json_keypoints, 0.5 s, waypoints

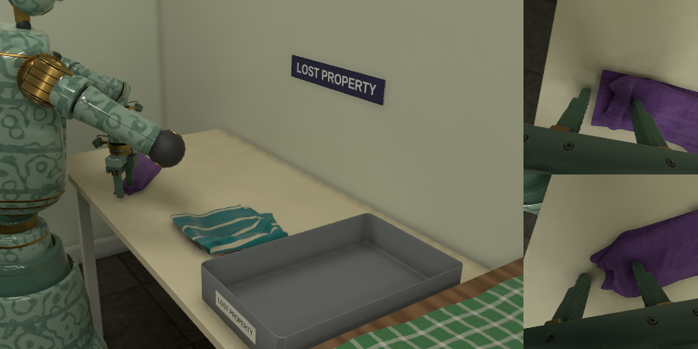R 296 -109 15, 5 5 -100, 74 67 7, 57. L 427 228 14, 2 -6 -100, 14 -99 6, 53. Base. Camera -259 -1662 704, 52 77 -37, 83 -55 1
{"right": {"points": [290.2, -114.3, 134.4, 267.7, -134.7, 12.0, 324.9, -83.1, 17.3]}, "left": {"points": [424.7, 235.2, 134.1, 431.5, 191.7, 16.7, 421.6, 263.6, 12.1]}, "base": [0.0, 0.0, 0.000]}

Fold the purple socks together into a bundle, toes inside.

{"right": {"points": [314.4, -93.1, 129.1, 314.5, -93.2, 8.6, 330.2, -79.1, 10.5]}, "left": {"points": [429.2, 206.4, 129.1, 432.6, 187.2, 10.3, 429.9, 206.9, 8.7]}}
